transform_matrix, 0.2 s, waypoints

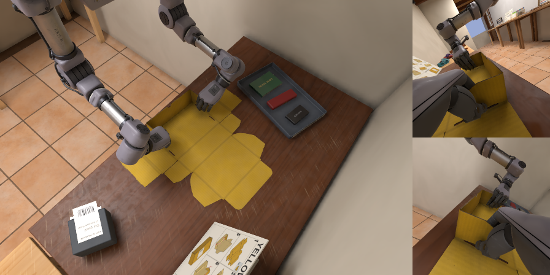R 271 -123 827, -18 18 -97, 2 98 18, 0, tips 15 43 123, 21 54 125, 5 55 126, -11 49 122, -29 49 109. L 269 123 827, -18 -18 -97, -5 98 -18, 0, tips 15 -42 122, 21 -53 126, 5 -55 126, -11 -48 123, -28 -49 110. Base. Camera 730 -384 1769, -31 38 -87, 72 69 5
right matrix: -0.983 0.023 -0.182 0.271 -0.010 0.984 0.179 -0.123 0.183 0.177 -0.967 0.827; gripper: 0.000; thumb: 0.015 0.043 0.123; index: 0.021 0.054 0.125; middle: 0.005 0.055 0.126; ring: -0.011 0.049 0.122; little: -0.029 0.049 0.109
left matrix: -0.982 -0.050 -0.179 0.269 -0.017 0.983 -0.181 0.123 0.186 -0.175 -0.967 0.827; gripper: 0.000; thumb: 0.015 -0.042 0.122; index: 0.021 -0.053 0.126; middle: 0.005 -0.055 0.126; ring: -0.011 -0.048 0.123; little: -0.028 -0.049 0.110
base: 0.000 0.000 0.000

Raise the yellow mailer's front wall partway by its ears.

right matrix: -0.993 0.020 -0.114 0.263 -0.001 0.984 0.177 -0.122 0.115 0.176 -0.978 0.834; thumb: 0.019 0.066 0.112; index: 0.019 0.035 0.117; middle: 0.005 0.044 0.120; ring: -0.011 0.047 0.121
left matrix: -0.992 -0.048 -0.118 0.260 -0.026 0.983 -0.180 0.122 0.125 -0.176 -0.977 0.833; thumb: 0.019 -0.066 0.111; index: 0.019 -0.033 0.117; middle: 0.005 -0.043 0.120; ring: -0.011 -0.046 0.121
